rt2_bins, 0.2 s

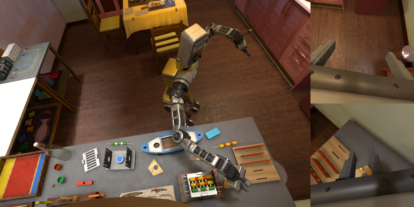R 575 -602 252, 72 -7 -69, -9 -100 1, 28. L 425 381 285, 64 23 -73, 34 -94 0, 110. Base. Camera 291 -785 1226, -33 42 -85, 90 41 -15

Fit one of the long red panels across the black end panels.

0 128 128 128 128 128 128 191 128 128 128 128 128 128 0 135 129 148
